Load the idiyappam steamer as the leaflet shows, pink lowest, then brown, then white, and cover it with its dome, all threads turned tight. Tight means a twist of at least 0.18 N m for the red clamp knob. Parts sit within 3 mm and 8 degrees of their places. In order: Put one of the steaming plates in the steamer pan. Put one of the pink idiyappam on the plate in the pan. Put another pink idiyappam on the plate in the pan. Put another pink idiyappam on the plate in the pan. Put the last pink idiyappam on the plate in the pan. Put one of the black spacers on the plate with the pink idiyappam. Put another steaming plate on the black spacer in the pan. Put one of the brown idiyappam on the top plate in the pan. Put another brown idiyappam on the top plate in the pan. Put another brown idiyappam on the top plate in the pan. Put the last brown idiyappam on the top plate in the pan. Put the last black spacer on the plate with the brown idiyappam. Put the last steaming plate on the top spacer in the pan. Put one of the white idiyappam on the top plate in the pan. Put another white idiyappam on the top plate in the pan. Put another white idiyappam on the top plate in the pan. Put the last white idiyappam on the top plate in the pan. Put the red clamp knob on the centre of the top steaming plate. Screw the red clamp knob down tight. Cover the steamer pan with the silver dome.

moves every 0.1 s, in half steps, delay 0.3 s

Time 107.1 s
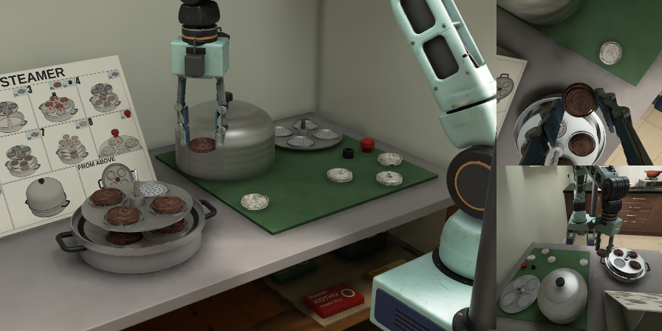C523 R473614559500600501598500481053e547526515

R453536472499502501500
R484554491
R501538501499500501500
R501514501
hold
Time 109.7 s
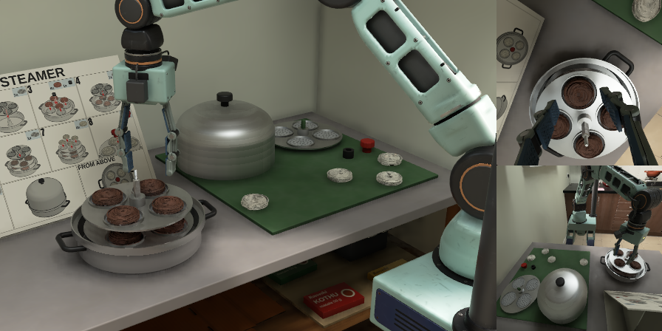C523 R452622547500600500598500481068e533535515

R521498503500468500500
R520502502500464500500
R520506502500464500500
R520510502500464500500e519490512
R520510502500466500500
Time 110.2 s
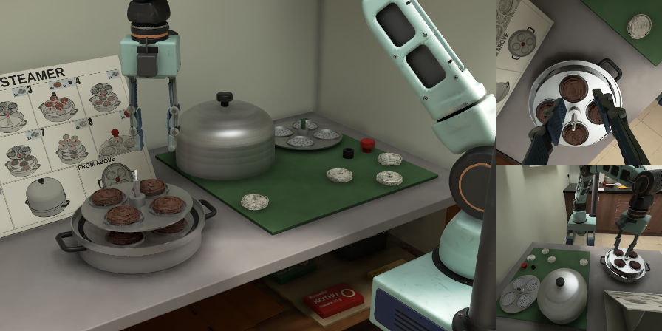C523 R456611547500600500600500500046e537531514

R520512502500466500500
R518510500500464500500
R519510503500464500500
R520512502499464499500
R520512502500466500500
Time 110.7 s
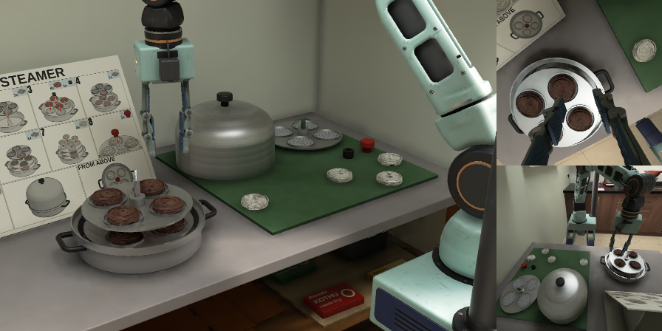C523 R461613547500600500596500530046e542528515

R520512502500466500500
R520510502500464500500
R519510503500464500500
R519510503500466500500
R520512502501464499500
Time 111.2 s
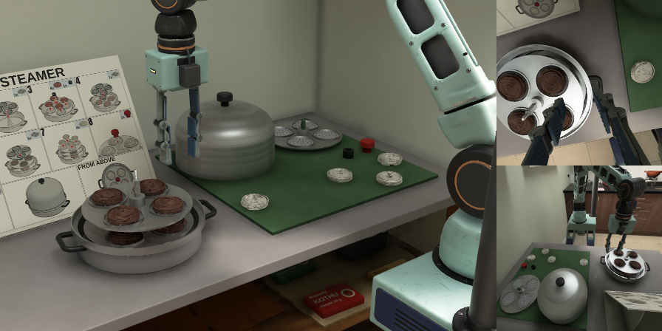C523 R467616548500600500578500562046e547526517

R519514503500464500500
R518512500500464500500
R517512502500466500500
R516514500500466500500
R517516502500464500500
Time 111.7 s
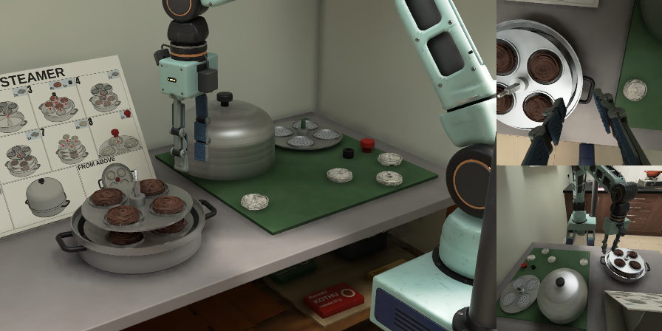C523 R472620548500600500552500585046e551525518

R514516502500464500500
R513518501500464500500
R513520501500466500500
R510520501500466500500
R509520502500464500500
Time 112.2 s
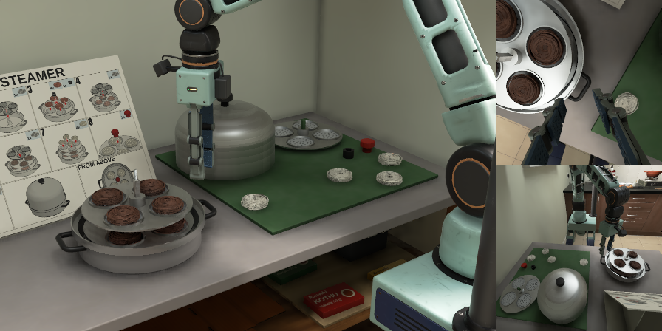C523 R477624549500600500521500598046e554524519

R510520501500464500500
R508520499500466500500
R506520500500466500500e505508518
R504520501500466500500
R501512501500480500500
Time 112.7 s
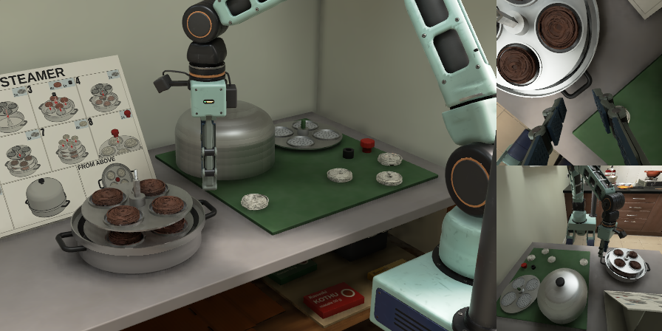C523 R480629549500600500487500599046e556525522

R500504500
hold
R500500500500500500500
R500496500
R500474500
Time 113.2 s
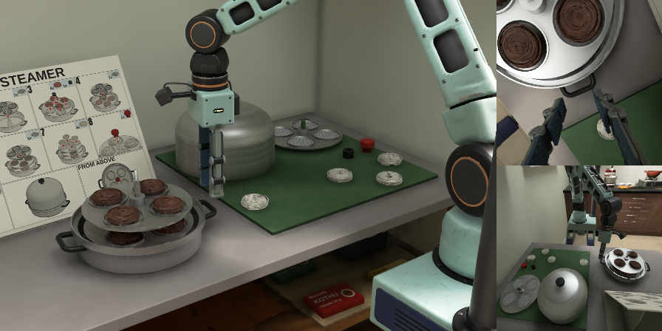C523 R481633549500600500465500594046e556526525

R505452507
R529450531500504500500
R554466556500510500500
R567486573500512500500
R571504577500512500500
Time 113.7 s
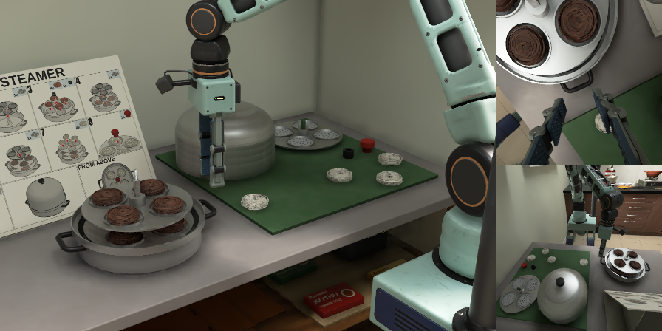C523 R481626550500600500466500594046e558525523

R573512581500514500500
R574512579501516499500
R573512578501514499500
R573512578500514500500
R574510579500514500500
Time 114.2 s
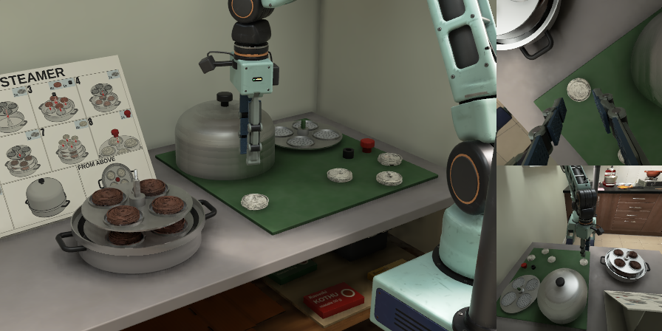C523 R500625570499600500477500597046e568522524

R571510579501514499500
R571512579501514499500e527518532
R574512579500514500500
R576512580500514500500
R571510579501514499500
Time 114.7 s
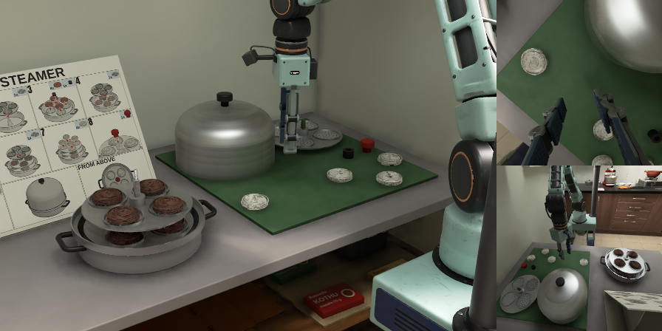C523 R520628591500600500490500600046e574525530

R573512578501514499500
R574512579501514499500
R574512579503514500500
R570510575501514501500
R562508566500514500500
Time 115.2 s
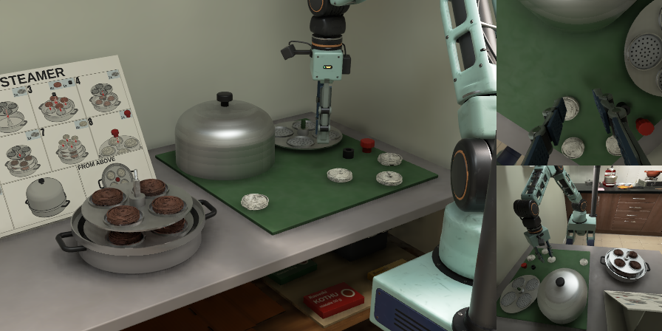C523 R541631613500600499504501600046e581531540

R548508551501514499500
R524504527
hold
hold
hold
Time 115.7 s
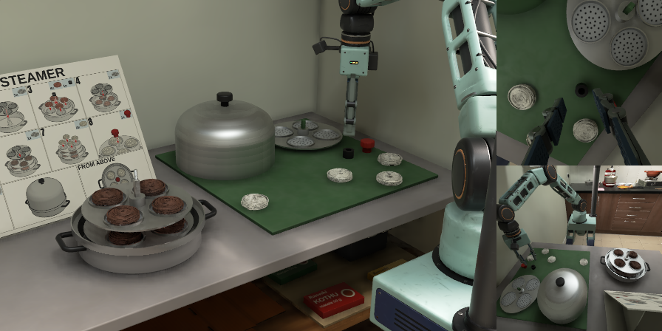C523 R557633630500600500516501599046e586541550

R497532500
R497560500500502500500
R497564500
R499548499
R500534500
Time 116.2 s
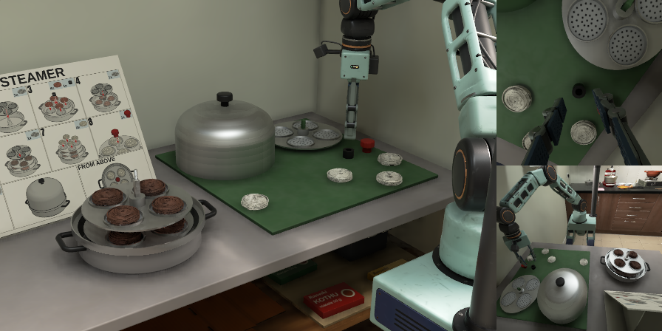C523 R557638630500600500516500599046e586542551

R500522500
R500510500
hold
hold
R500500500500500500473
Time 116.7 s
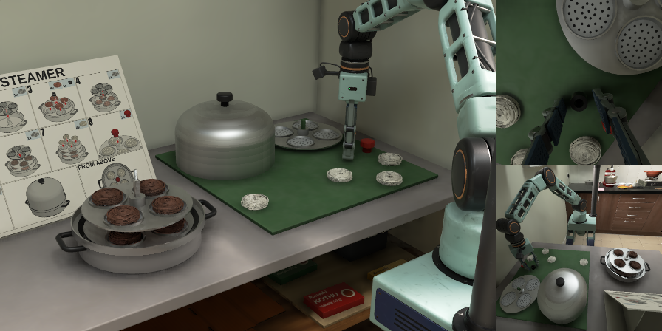C523 R557648630500600500517500599046e585546554

hold
hold
hold
hold
hold
hold
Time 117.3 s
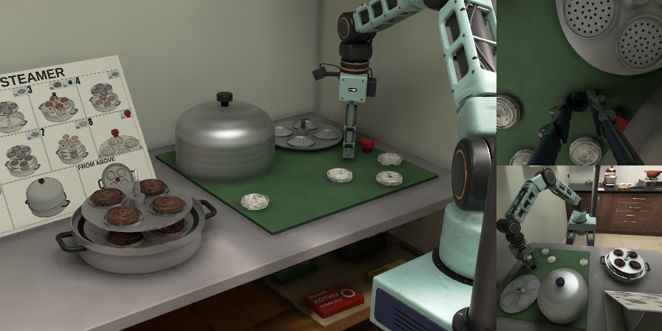C523 R557648630500600500517500599025e585546554

hold
R499472499
R494446495
R472436475500502500500
R446444452500506500500
R430458438500510500500e479458460
R425470431499510499500e477464463
